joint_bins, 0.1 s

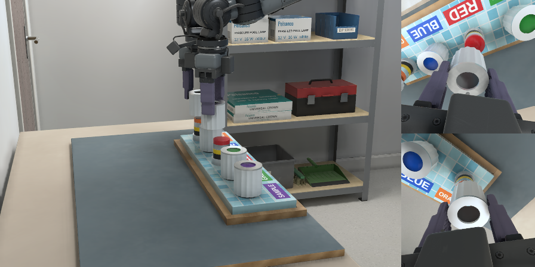R joints -4 9 -65 100 -27 -91 47, 144 65 161, 0 -1 -100, 71 -71 1, 54. L joints -48 0 -2 126 6 -79 141, 155 241 175, -1 -1 -100, 56 83 -1, 54. Torso joints 747. Base. Camera 467 1410 474, -22 -93 -29, -97 24 -1

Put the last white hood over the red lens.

126 126 134 127 108 127 101 125 126 123 129 126 143 133 120 124 128 128 128 128
